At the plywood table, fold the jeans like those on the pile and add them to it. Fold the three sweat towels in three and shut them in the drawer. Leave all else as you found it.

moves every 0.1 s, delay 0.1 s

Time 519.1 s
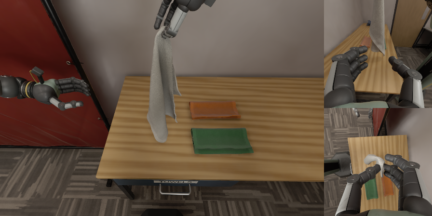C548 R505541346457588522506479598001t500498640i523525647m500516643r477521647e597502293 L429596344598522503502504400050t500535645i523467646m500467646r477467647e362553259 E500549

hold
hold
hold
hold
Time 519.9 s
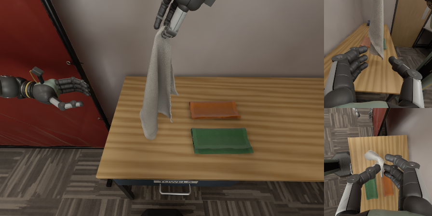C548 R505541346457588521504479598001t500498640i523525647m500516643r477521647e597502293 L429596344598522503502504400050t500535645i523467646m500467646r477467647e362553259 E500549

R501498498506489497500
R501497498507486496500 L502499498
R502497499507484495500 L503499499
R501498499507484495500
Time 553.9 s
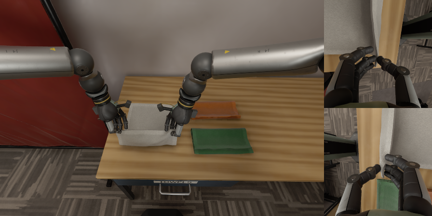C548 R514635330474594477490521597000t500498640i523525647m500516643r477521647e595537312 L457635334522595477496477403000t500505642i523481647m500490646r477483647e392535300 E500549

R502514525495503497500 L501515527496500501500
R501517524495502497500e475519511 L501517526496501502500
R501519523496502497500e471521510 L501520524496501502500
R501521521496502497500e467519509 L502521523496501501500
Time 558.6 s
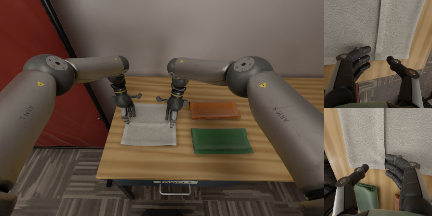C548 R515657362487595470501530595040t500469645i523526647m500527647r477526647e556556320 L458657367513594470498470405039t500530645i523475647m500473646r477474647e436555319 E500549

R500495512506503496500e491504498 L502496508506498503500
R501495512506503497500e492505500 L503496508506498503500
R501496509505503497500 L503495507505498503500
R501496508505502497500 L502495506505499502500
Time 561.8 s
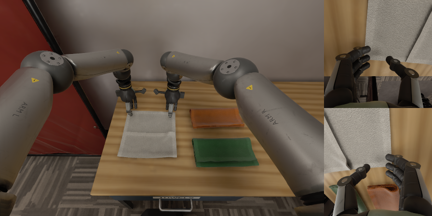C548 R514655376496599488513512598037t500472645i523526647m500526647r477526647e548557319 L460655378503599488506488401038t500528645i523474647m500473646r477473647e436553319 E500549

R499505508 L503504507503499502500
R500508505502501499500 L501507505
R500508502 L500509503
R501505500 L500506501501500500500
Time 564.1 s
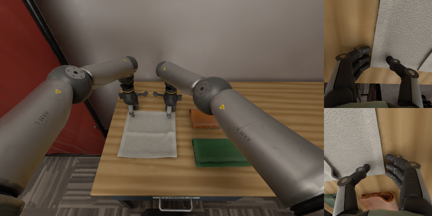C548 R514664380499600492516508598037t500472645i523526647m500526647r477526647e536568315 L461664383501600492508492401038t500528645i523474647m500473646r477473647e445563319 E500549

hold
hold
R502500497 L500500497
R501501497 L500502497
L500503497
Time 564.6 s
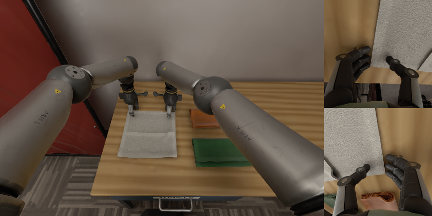C548 R514664381499600492516508598037t500472645i523526647m500526647r477526647e536568315 L461663383501600492508492401038t500528645i523474647m500473646r477473647e444563320 E500549

R501500496 L500503497i500499500
R501501496
Li500498500
Rr500501500
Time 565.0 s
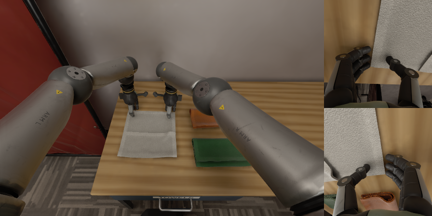C548 R513664381499600492516508598037t500472645i523526647m500526647r477526647e536568315 L460664384501600493508493401037t500528645i523475646m500474646r477474646e445563320 E500549

Ri500501500 Lm500500501r500499501
Rm500501500 Li500497501
hold
R501501496t500503500i500499500m500498500r500498500 Lt500498500i500500501m500501501r500500501
R501501495t500506500i500495500m500495500r500495500 L501503495t500494499i500504500m500504500r500504500
R501501494 L501503494t500494500i500505500m500505500r500505500
R501501494t500506500m500495500r500495500 L501503492t500494500i500505500m500505500r500505500
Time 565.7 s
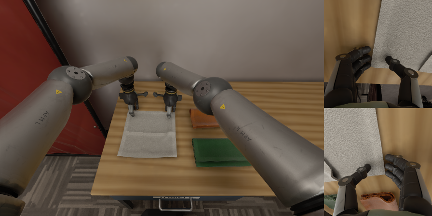C548 R513664381499600493516507598031t500475645i523524646m500524646r477524647e536568315 L461664384501600493508493401033t500526645i523475647m500475647r477476647e445563320 E500549

R501501494t500506499i500496500m500495500r500495500 L500502492t500495500i500505500m500505500r500505500
R501501493t500506499i500496500m500495500r500495500 L500502492t500495500i500505500m500505500r500505500
R501501493t500506499i500496500m500495500r500495500 L500502493t500495500i500505500m500505500r500505500
R501501493t500505500i500496500m500496500r500495500 L500502493t500495500i500505500m500505500r500505500
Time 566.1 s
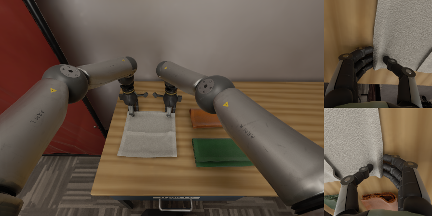C548 R513664380499600493516508598020t500480645i523520646m500518646r477518646e538567316 L461664382501600493508493401021t500520645i523481646m500481646r477481646e442562320 E500549

R501500493t500504500i500496500m500496500r500495500 L500502494t500495500i500504500m500504500r500504500
R501500493t500504500i500496500m500496500r500495500 L500502494t500495500i500504500m500504500r500504500
R501501494t500504500i500496500m500496500r500495500 L500502494t500495500i500504500m500504500r500504500
R501501494t500504500i500496500m500496500r500495500 L500502494t500495500i500504500m500504500r500504500
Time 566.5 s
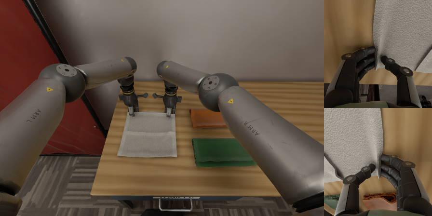C548 R513664378499600492516508598011t500485644i523515646m500514646r477513646e540566316 L461664381501600492508492401011t500515645i523486646m500486646r477486646e440562320 E500549

R501500494t500504500i500496500m500496500r500495500 L500502495t500495500i500504500m500504500r500504500
Rt500504500i500496500m500496500r500495500 L500503496t500495500i500504500m500504500r500504500
R501501497i500496500m500495500r500495500 Lt500495500i500504500m500505500r500504500
Rt500504501i500496501m500495500r500495500 Lt500499500i500505500r500505500
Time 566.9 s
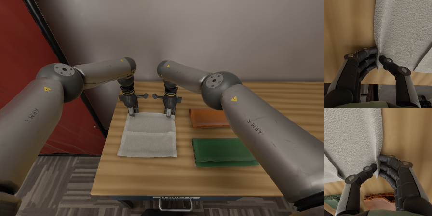C548 R513664377499600492516508598004t500489645i523511646m500511647r477507647e542565317 L461664380501600492508492401005t500511645i523490646m500489647r477490646e439561320 E500549

Rt500500501i500496500m500494500r500495500 L500503497i500505500m500506500r500505500
Ri500495500m500493499r500494500 Lt500500499i500505500m500507499r500505500
Rt500500499i500494500m500492499 L500503497i500505500r500505500
Ri500495500m500497499 Li500505500m500507499r500505500
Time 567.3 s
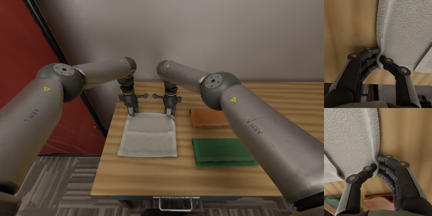C548 R513664378499600492516508598003t500488646i523506647m500509648r477502647e541565317 L461664380501600493508493401004t500513646i523495647m500491647r477495647e439561320 E500549

Ri500494500 Lm500507499
Rt500510496i500497498m500493497r500495498 Li500501499m500502499r500501499
Rt500518492i500494496m500489495r500492495 Lt500489496i500504498m500506497r500505498
Rt500523488i500491494m500485493r500489493 Lt500482492i500508496m500510496r500508496
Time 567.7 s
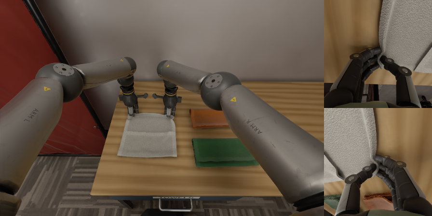C548 R513664378499600492516508598003t500488645i523502646m500509648r477499647e541565317 L461664380501600493508493401004t500514646i523498647m500492647r477498647e439561320 E500549

R502501496m500485494r500490495 L500502496t500477488i500511494m500513494r500511494
R502497496i500494497r500492496 L500498496i500510495
R501493495 L500493496r500505497
R501487493 L500488494i500506497m500514494
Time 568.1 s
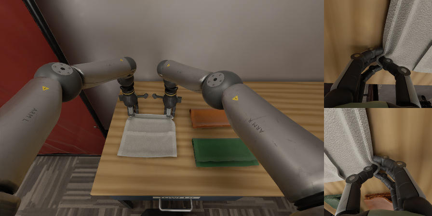C548 R513663377499600492516508598001t500490645i523498644m500509648r477495644e542565317 L461663379501600492508492401001t500510644i523503644m500491647r477507642e439561319 E500549

R501483491 L500484492
R502482491 L500482491
R502485490 L500484491
R501487491 L500487492t500481490
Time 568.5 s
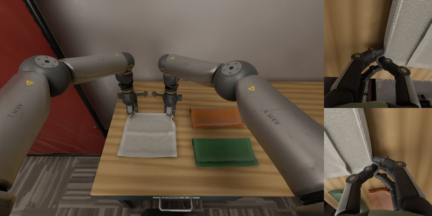C548 R512657374499600492516508598001t500491644i523498644m500509648r477494644e549559319 L461657377501600492508492401001t500510644i523503644m500491647r477507642e433556319 E500549

R501490492 L501490493
R501492494 L500492495
R501494495 L500494496
hold
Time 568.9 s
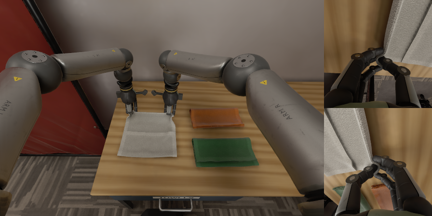C548 R512653372499600492516508598001t500491644i523498644m500509648r477494644e553555319 L461653375501600492508492401001t500509644i523503644m500491647r477507642e430553319 E500549

R501499498
hold
hold
L500499498
hold
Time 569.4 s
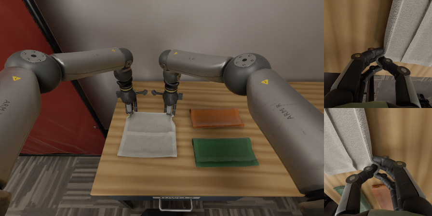C548 R513653372499600492516508598001t500491644i523498644m500509648r477494644e554555319 L461653374501600492508492401001t500509644i523504644m500491647r477507642e429553318 E500549

R501500499
hold
hold
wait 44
R501495494501499500500 L500495493501501500500
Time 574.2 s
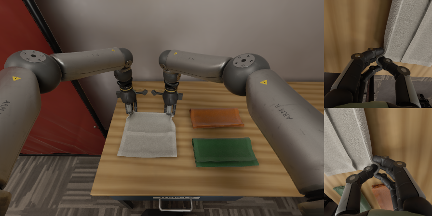C548 R512653372499600492516508598001t500491644i523498644m500509648r477494644e554555319 L461653374501600492508492401001t500509644i523503644m500491647r477507642e429553318 E500549

R501490489502498501500 L500490488502501499500
R501484483503497502500 L499484482503501498500
R501481479504496503500 L499480477504501498500
R501481477504495503500 L499480474504501498500e470487489
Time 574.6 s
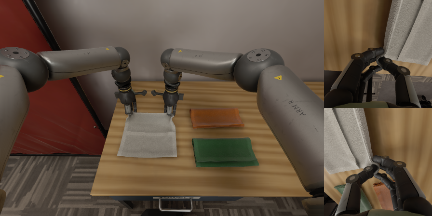C548 R512649368497600495513505599001t500491644i523498644m500509648r477494644e562551320 L461649370502600495507495400001t500509644i523503644m500491647r477508642e421549316 E500549

R502483476505495503500 L499482474505501498500e472489488
R502487474506496504500 L499486472506501497500e468493485
R501490472508497505500 L499490471507502496500e467496483
R501495471509497505500 L498495469508502497500e468500482
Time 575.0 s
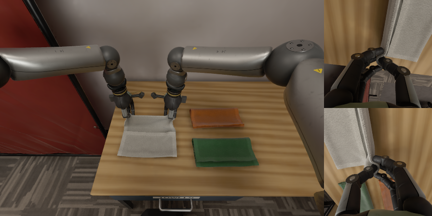C548 R512642359492600503506497600001t500491644i523498644m500510648r477494644e577547318 L461642359506600503505503400001t500509644i523503644m500490647r477508642e406544310 E500549

R501500470509497504500e527500493 L498499469509502497500e471504482
R502506471508498504500e522505494 L498505470509502497500e473507482
R501510472509498504500r500496498e522520494 L498510470509502497500r500501500e474509482
R501514474509498504500e522536494 L498513472509501497500e477511483
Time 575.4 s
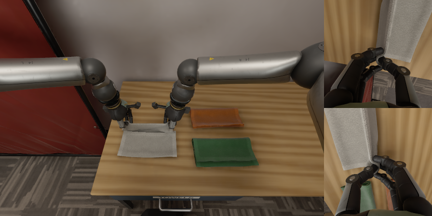C548 R512642347485597517503484599001t500491644i523498644m500510648r477494643e590547315 L461641347511598517503517401001t500509644i523503644m500490647r477508642e392545302 E500549

R502516476509499504500e521541492 L498516473509501497500
R502519478509499503500e516538492 L498520475509501497500
R501522480509500503500e510532492 L498521478509501497500
R500520483508500502500e508524494 L498520481507500497500i500506497
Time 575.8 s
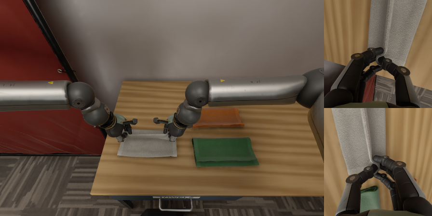C548 R512648337479593530503470595001t500491644i523498644m500510648r477494643e598562312 L460648336516594530503530405001t500508644i523503644m500490648r477508642e383551295 E500549

R501518485506500502500e506518494 L498518484506500498500
R502514489504500502500t500519490e505513494 L499514488505500499500
R502510492503500501500e504510496 L500510492503500499500
R502506495502500500500 L499506495
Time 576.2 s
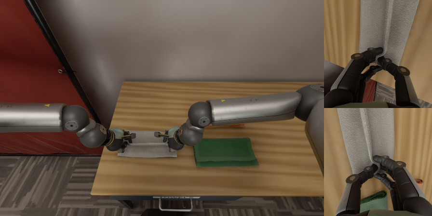C548 R512655331476589539505461592001t500491644i523498644m500510648r477494643e601570310 L460655329519590539504539408001t500508644i523502645m500489648r477508642e379558290 E500549

hold
hold
hold
R501500496t500515492i500499499m500488494r500500499 L500500496t500486492i500503498m500513495r500497501
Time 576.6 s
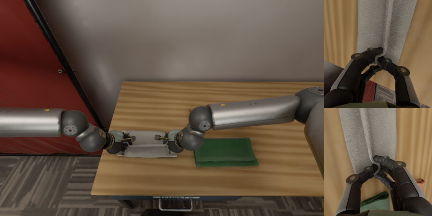C548 R512657330476588540505460591001t500491644i523498644m500510648r477494643e601571310 L460657328519590540504540408001t500508644i523502645m500489648r477508642e378560289 E500549

R501500492t500498498i500514502m500503498r500517503 L500499492t500503498i500486501m500498498r500481504
R501499490t500478501i500527503m500518499r500532504e501508498 L499499490t500522501i500468502m500482499r500463505
R501498490499500501500t500471501i500531502m500519499r500535503e505513494 L499498490500501499500t500529502i500465502m500478499r500461504
R500497491498500501500t500472501i500525501m500523499r500528501e506512495 L500497491499501498500t500527502i500473501m500477500r500469501
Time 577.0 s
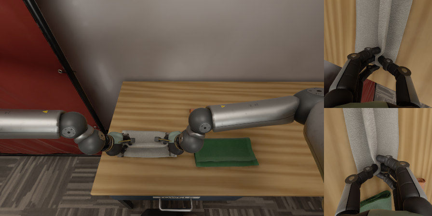C548 R512657327476588540505460591009t500488643i523510646m500515647r477507646e601573309 L460657326519590540504540408009t500512643i523491646m500485647r477493645e377560288 E500549

R500496492498499501500t500484500i500516499m500514499r500518499e505514493 L500496492498501498500t500516500m500487499r500485499
R500495492498499501500t500493500i500508500m500507500r500509500e505513493 L500495493498501498500m500494500
R501495493498500501500t500498500i500503500e505509495 L500494494498501498500r500499500
R502493495497500501500r500501500e505508495 L500493495497501499500t500501500
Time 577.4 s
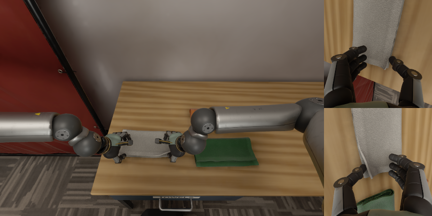C548 R512655324474589537505463593055t500463645i523535647m500535646r477535647e604579306 L460655322522590538504538408054t500537645i523465647m500464646r477464646e375559285 E500549

R502492497497499501500e505507495 L499492497497500499500
R501491498497499501500e504505496 L500492498498500499500
R501491498497499501500e503502497 L499491497498501499500
R502491498497500501500e503503497 L499491497498501499500
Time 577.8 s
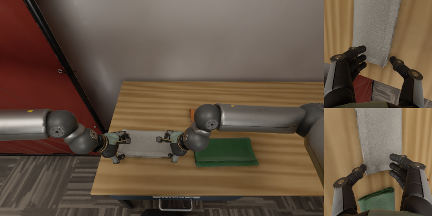C548 R512652323472590533504467594055t500463645i523535647m500536647r477536647e605581304 L459652321525591534504534406056t500538645i523464647m500464647r477464647e373557283 E500549

R502491498497500501500e503505496 L499491498497500499500
R502492497497499501500e503504496 L499491498497500499500
R502492498498499501500e503503497 L499492498
R501495498 L500495498499500500500
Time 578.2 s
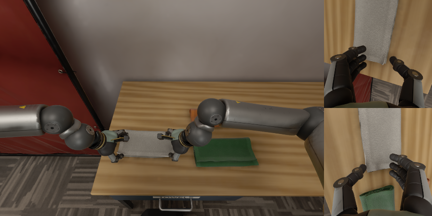C548 R513649322471591528504472596055t500463645i523535647m500536647r477536647e607583303 L459649320527591530504531405056t500538645i523464647m500464647r477464647e372555281 E500549

hold
R500499499 L501499500
hold
hold
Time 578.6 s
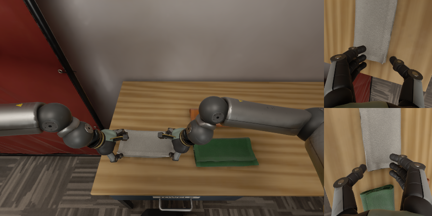C548 R513647322470591527504472596055t500463645i523535647m500536647r477536647e607583303 L459647320527592530504530405056t500538645i523464647m500464647r477464647e372554281 E500549

hold
R500499500
R499499500 L501500500
hold
hold
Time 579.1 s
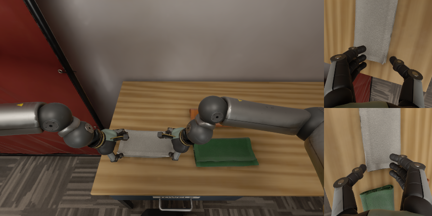C548 R513647322470591527504472596055t500463645i523535647m500536647r477536647e607583303 L459647320527592530504530405056t500538645i523464647m500464647r477464647e372554282 E500549

hold
hold
B495500500
B485500500
B474500500
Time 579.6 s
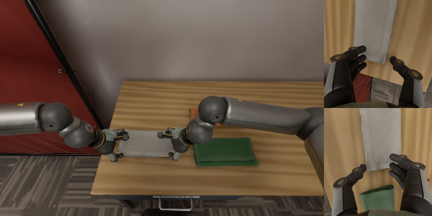C549 R513647321470591527504473596055t500463645i523535647m500536647r477536647e607583302 L459648320527592529504529404056t500538645i523464647m500464647r477464647e372554281 E500549

B464500500
B456500501
B448500501
B442500501
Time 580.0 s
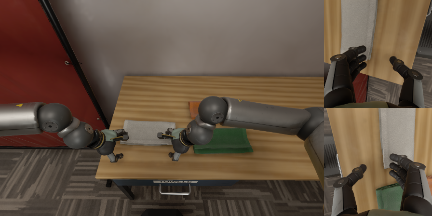C548 R513647321470591527504472596055t500463645i523535647m500536647r477536647e607583305 L459647320527592530504530405056t500538645i523464647m500464647r477464647e372554284 E500549

B438500500
B435500500
B434499501
B435499501
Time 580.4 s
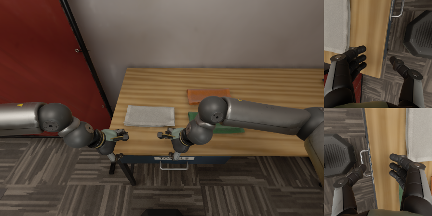C548 R513647322470591528504472596055t500463645i523535647m500536647r477536647e607583306 L459647320527592530504530405056t500538645i523464647m500464647r477464647e372554285 E500549

B437500501
B442500501
B447500501
B453500500
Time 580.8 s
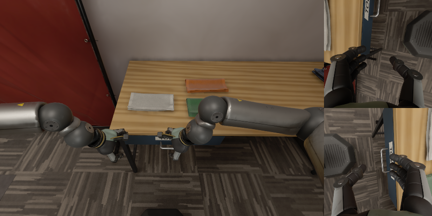C548 R513647322470591528504472596055t500463645i523535647m500536647r477536647e607583307 L459647321527592530504530405056t500538645i523464647m500464647r477464647e372554286 E500549

L501499500 B462500500
B472500500
B482500500
hold
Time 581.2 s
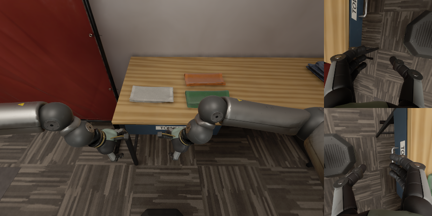C548 R513647323470591528504472596055t500463645i523535647m500536647r477536647e607583305 L459647321527592530504530405056t500538645i523464647m500464647r477464647e372554284 E500549

hold
hold
hold
R500498497500500500500
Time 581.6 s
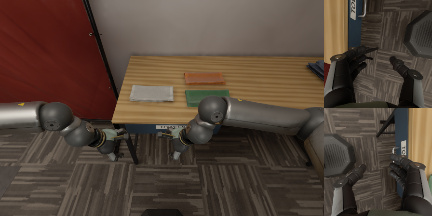C548 R513647322470591527504473596055t500463645i523535647m500536647r477536647e607583302 L459648320527592529504529404056t500538645i523464647m500464647r477464647e372554281 E500549

hold
hold
hold
R501500500501497499500t500499500i500501500m500501500r500501500 L500499500501504501500t500501500i500499500m500499500r500499500
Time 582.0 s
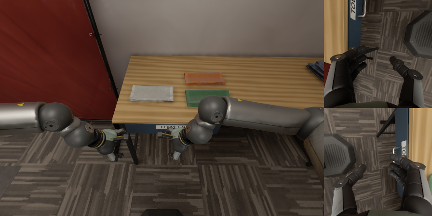C548 R513647322470592527504473596055t500463645i523535647m500536647r477536647e607583303 L459647320527592530504530405056t500538645i523464647m500464647r477464647e372554282 E500549

R502499499503493497500t500498500i500502500m500502500r500502500e500490504 L500499500502508503500t500505500i500495500m500495500r500495500
R503499498504489495500e499483507 L499498500503511504500t500507500i500493500m500493500r500493500
R503499499505485494500e499483506 L499498501503515505500
R503499499505484493500e498481507 L498498501503516505500
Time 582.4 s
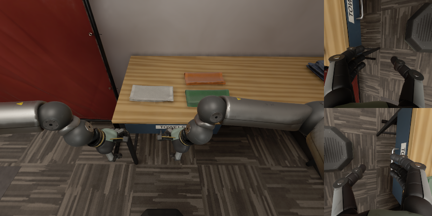C548 R513647322472592528490468594058t500461645i523537647m500537647r477537647e607579305 L458647321526592529489533406065t500542645i523459647m500459647r477459647e372554282 E500549

R503499499505484493500e497478508 L499498501504516505500
R503499499505484493500e498482507 L499498501504517506500
R504499499505485494500 L499498501504517506500
R504499499505485494500e498493502 L499498501504516505500
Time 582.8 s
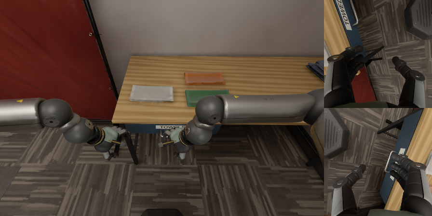C548 R515647322475592529464464586058t500461645i523537647m500537647r477537647e605571308 L458647322526593527463535414069t500544645i523457647m500457647r477457647e373553282 E500549

R504499499505484493500e496485505 L498498501503516505500
R503499499505484493500e495484505 L498498501503516506500
R503499499505484493500 L498499501504516506500
R503500499506484493500e498494503 L499499502504517506500
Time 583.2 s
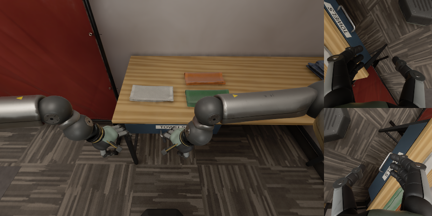C548 R516647322477593530441462571058t500461645i523537647m500537647r477537647e604566309 L457646322525593526440536428069t500544645i523457647m500457647r477457647e373552283 E500549

R504500498506484494500 L499498501504517505500
R503499499505484494500 L499497501504516505500
R503500499505485493500 L499498501504516506500
R503501500505485493500 L499498502504516506500
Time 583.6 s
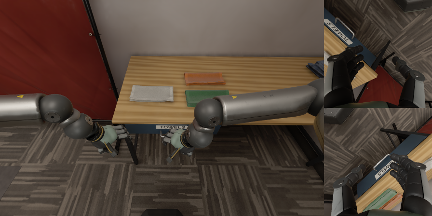C548 R517647322479592533422464551058t500461645i523537647m500537647r477537647e603564310 L456646323524594525421534448069t500544645i523457647m500457647r477457647e373551283 E500549

R503501500505484493500 L499498502503516505500
R503501500506484494500e499495500 L499498502503516505500
R503501499506485494500 L499498502504516506500e504495505
R503501500505485493500 L498498502504516506500
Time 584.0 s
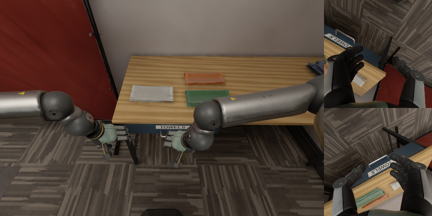C548 R519648322480591536409470527058t500461645i523537647m500537647r477537647e602562310 L455645325522594524409529471069t500544645i523457647m500457647r477457647e374550284 E500549

R502501500505484493500 L498498502504517506500
R502502500505484494500 L499498502504517505500
R502503500505485493500 L499498502503516505500
R503504501506485492500 L499498502503516505500
